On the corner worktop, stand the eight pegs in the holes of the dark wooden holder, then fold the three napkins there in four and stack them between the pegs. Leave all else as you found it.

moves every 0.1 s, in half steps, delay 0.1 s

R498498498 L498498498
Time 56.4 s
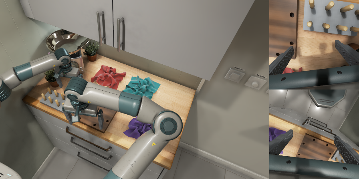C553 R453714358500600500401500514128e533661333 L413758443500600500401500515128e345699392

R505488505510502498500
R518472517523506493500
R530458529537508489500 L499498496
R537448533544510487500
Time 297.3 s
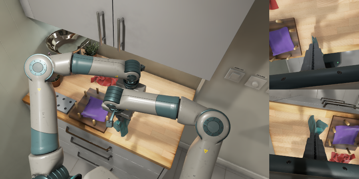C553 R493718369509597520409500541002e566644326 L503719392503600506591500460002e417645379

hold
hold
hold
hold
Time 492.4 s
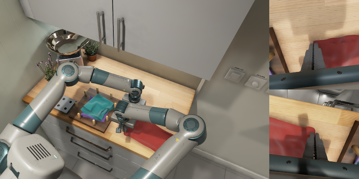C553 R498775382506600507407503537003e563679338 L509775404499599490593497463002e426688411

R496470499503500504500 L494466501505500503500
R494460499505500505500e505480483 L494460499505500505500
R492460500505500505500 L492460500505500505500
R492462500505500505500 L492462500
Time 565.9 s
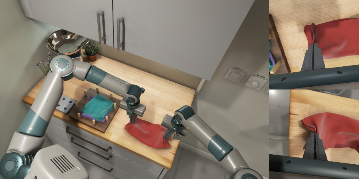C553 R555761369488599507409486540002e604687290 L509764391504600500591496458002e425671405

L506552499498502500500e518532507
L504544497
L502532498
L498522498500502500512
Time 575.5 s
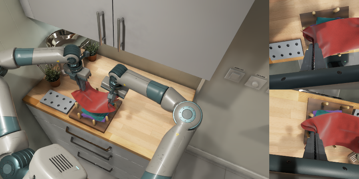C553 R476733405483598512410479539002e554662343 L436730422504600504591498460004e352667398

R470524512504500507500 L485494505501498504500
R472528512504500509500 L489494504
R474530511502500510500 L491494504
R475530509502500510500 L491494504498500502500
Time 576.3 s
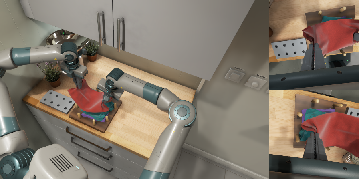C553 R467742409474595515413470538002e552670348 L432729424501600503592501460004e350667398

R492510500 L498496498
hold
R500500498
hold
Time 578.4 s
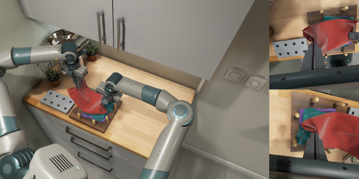C553 R465749411472595516413468538002e552673350 L431730425499600503592502460004e350667398

R500530498498500500500 L500504498
R500528498 L500504498500500502500
R500526498497500496500 L500504498
R500526498 L500504498500500502500
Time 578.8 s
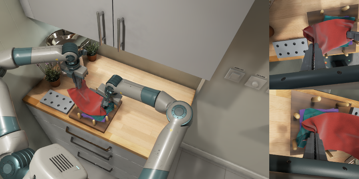C553 R464754411472595515413468538002e552676351 L431731425498600503592503460004e350667398

R502526498497500494500 L500506498
R504526497 L500506500500500502500
R504526497497500494500 L500506500
R503524495497500494500e483506509 L500504500500500502500
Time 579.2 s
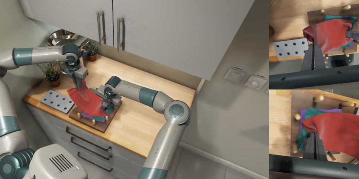C553 R464759411474596513413471539002e550678353 L431732425497600503592504460004e351668399

R501524496497500494500 L500504498
R501518496 L500502498500500502500
hold
R502504498
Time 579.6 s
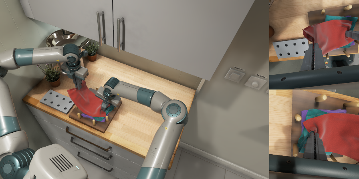C553 R464763411477597511412474539002e548679354 L430733425497600503592504460004e351668399

hold
hold
L499498496
hold
hold
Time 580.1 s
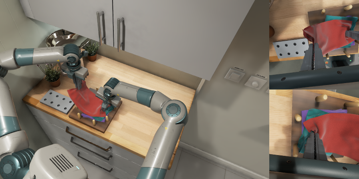C553 R465763411477597511412474539002e548679354 L430733425496600503592505460004e351668399

R502500498500500498500
R502504498499500496510 L502498498
hold
hold
hold
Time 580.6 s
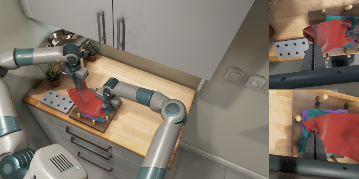C553 R465764411478597511411475539002e547679355 L430733425496600503592505460004e351668399

hold
hold
hold
hold
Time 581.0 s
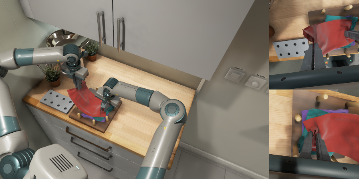C553 R465764411478597511411476539012e547679355 L430733425496600503592505460004e351668399

R501498496500500500510
hold
R503498495
R511498494497500496500
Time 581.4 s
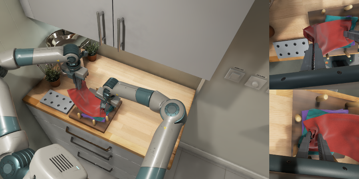C553 R465764411478597511411476539022e547679355 L430733426496600503592505460004e351668399

R522500488495500493500
R529500484494500489500
R535500481493500487500
R535498481493498487500
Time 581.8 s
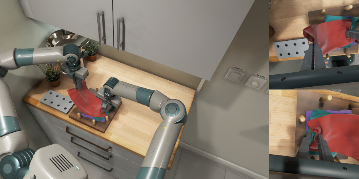C553 R468764409482598508410480540022e547678355 L430733426496600503592505460004e351668399

R535492483491498487500
R530476486
R526458487497500494500
R522444488
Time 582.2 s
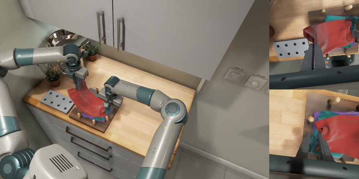C553 R473763407488599505409487540022e547677354 L430733426496600503592505460004e351668399

R522436486e514466479
R525434483505500505500e533468469
R529436480508500511500e553474459
R532442477513500516500e568482452
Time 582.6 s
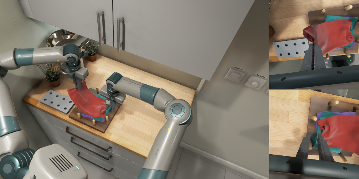C553 R476753405488599506409486540022e550671350 L430733426496600503592505460004e351668399

R530450478513500516500
R523464483511500512500
hold
hold
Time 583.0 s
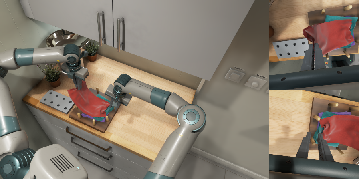C553 R481746403480597513411477539022e560668343 L430733425496600503592505460004e351668399

hold
hold
R501498496
R491500496500500502494
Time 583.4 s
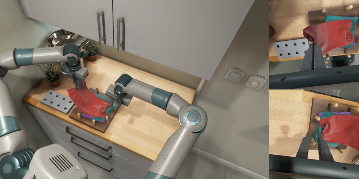C553 R481745402479597513411476539022e561668342 L430733426496600503592505460004e351668399

R472504493501500504500
R451508491501500506489
R437512490504500507500
R429514490504502507492
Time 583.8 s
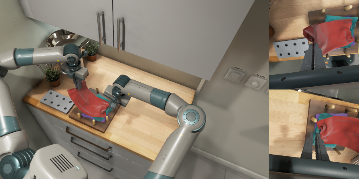C553 R476746402477597513411474539008e560669343 L430733425496600503592505460004e351668399

R429518490504502507500
R436526488e461508528
R451536489498500498500e455512531
R468546492492498491500e449512532
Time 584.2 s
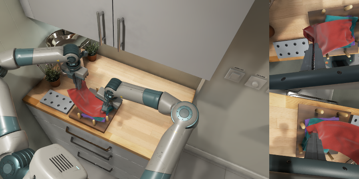C553 R465750401474596514413471539000e555670347 L430733425496600503592505460004e351668399

R480554494489498486500
R489556494489500484500
R493552493489500486500
R497544494491500487500
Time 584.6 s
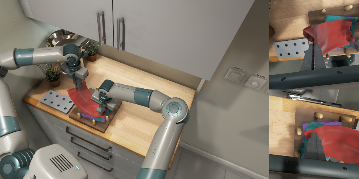C553 R462758400481598509411479540000e547671352 L430733426496600503592505460004e351668399

R499536494
R499526496
R499522496
R499516494
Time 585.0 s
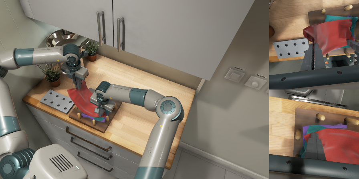C553 R461764400486599505410485540000e542674355 L430733426496600503592505460004e351668399

R496512489
R493506483
R490502482
R490500480
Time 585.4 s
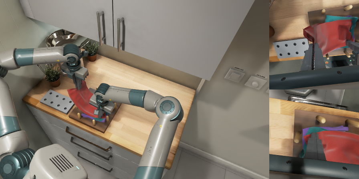C553 R460766398486599506410485540000e542675355 L430733426496600503592505460004e351668399

R490500480
R490500480
R488500480
R490492482503500504500
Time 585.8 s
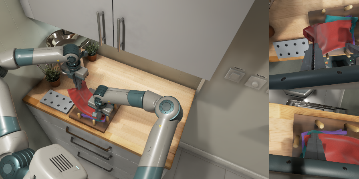C553 R459767396486599506410485540000e541674355 L430733425496600503592505460004e351668399

R493482485505500505500
R500466490508500511500e527484482
R505452495511500514500
R508444498512500518500
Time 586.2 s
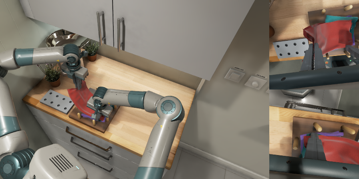C553 R458764394483598508410481540000e542673354 L430733426496600503592505460004e351668399

R506442499512500518500
R506452499509500515500
R504468499
hold
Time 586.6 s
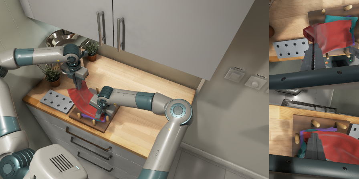C553 R459756394474596514412470538000e550670349 L430733425496600503592505460004e351668399

hold
hold
hold
R521484494505502505510 L505502493501500504500
R541470490508502511500 L506508491
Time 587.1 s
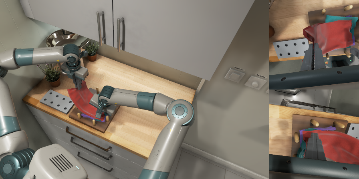C553 R458755394473595515413469538000e551669349 L430733426496600503592505460004e351668399

R562458486509500515500 L508514488504500507500e520492506
R576456481509500517500 L512516487504500507500e522492506
R585462477507500513500e598510430 L512516487504500507500
R595468473506500511504e597514424 L514516487504500507500
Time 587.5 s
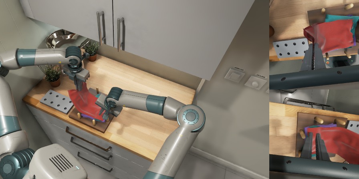C553 R466750393467593519415462537010e562670342 L431735424493600504591508460004e353667400

R604478469504500507500e598520418 L516512487504500509500
R612484466504500507500e597530414 L520510486506500511500
R616488467503500506500e596538410 L524506485507500513500
R618490467503500506503e593540404 L526504485507500513500
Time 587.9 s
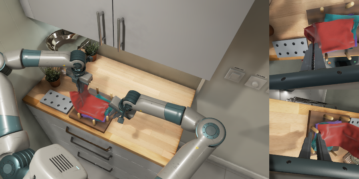C553 R482746389462590522417457536014e578672329 L433738423489599506591513461004e358666401

R617490465503500506500e585542402 L523504483504500511500
R615490465501500506500e580542399 L519504484504500511500
R613490465501500506500e570542401 L514502489
R606492467501498506503e561538405
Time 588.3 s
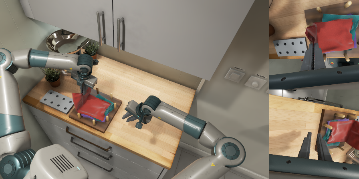C553 R500744384459588524419453535017e592678313 L437739421482598509590520461004e365663402

R590494472e549536419
R571494478503500504500e533528439
R544494485
hold
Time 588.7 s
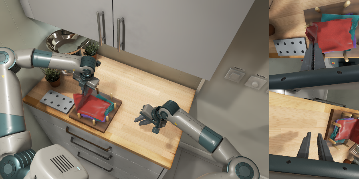C553 R516743379456587524420450534020e601684298 L438739420480597510589522461004e368662402

R507498496
hold
hold
hold
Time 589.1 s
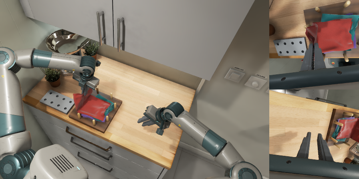C553 R519743378456586525421450534020e602685295 L438739420480598510589522461004e368662402

hold
R498498498
R496498499 L498498498
hold
R496498501
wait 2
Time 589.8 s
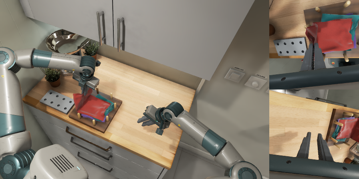C553 R518743379456586525421450534020e602684296 L438739420480598510589522461004e368662402

L498500498
hold
R507500493500500498500 L501502496503500504500
R519500484497500496500 L511508492504500509500
R534502475497500494500 L520512488507500517500
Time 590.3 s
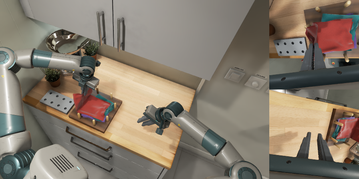C553 R519743378456587525420450534020e602684296 L438739420480597510589523461004e368662402

R545502469496500493500 L528518484508500521500
R550504466496500493500 L531518484511500522500
R550504466496500493500 L531520484511500522500
R550504466496500493500 L531518484511500522500
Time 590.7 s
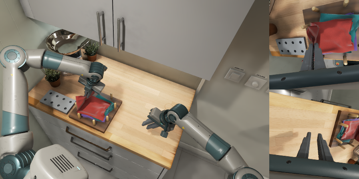C553 R526744374459588523419453535020e604685291 L442742418469594515586534463003e378660404

R550504466496500491500e509502464 L529520484511500522500
R550504466496500491500e508502466 L529520484511500522500
R550504466496500491500e506498466 L528522484511500524500
R549504468496500491500 L528522484511500522500
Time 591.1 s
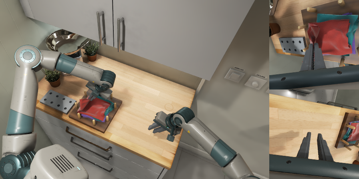C553 R534744369463591522417458536020e606686284 L447745416458588520581547465003e393659404

R545504469496500493500 L528522486510500520500
R536502475497500494500 L526522487508500519500
R521500484497500496500 L524522487507500517500
L522522488505500517500
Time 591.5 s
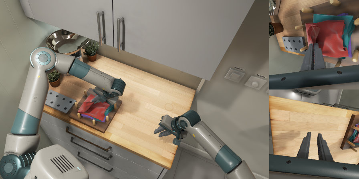C553 R541745364467592520415461537020e607687278 L452749414448582524575558468003e408660404

L522524488507500517500
L522526488505500517500
L520526488507500517500
L520524490505500515500
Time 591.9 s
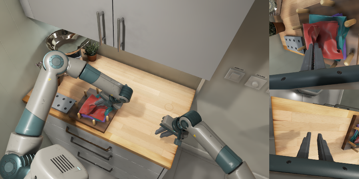C553 R542745364467592519415462537020e607687278 L456753412440575527569566470003e420663403

L517526491505500513500
L515524491504500511500
L511522492504500509500
L509522492
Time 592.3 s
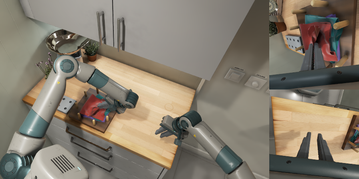C553 R542745364467592519415462537020e607687278 L459757411434570528564572472003e429667402

L509520494503500506500
L507516495
L504510497
hold
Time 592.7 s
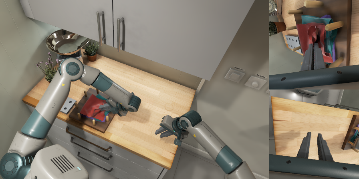C553 R542745364467592519415462537020e607687278 L461761410432567529562574473003e434670401

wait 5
L496500501
hold
hold
L498500498495500487507e477492507
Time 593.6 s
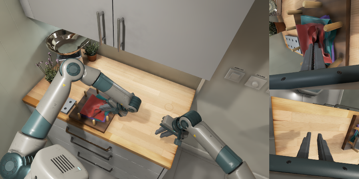C553 R542745364467592519415462537020e607687278 L461761410432567529561574473003e435671401

L500500498489500474513
L501500496484500462500
L501500496481500457505
L503502495481500455500
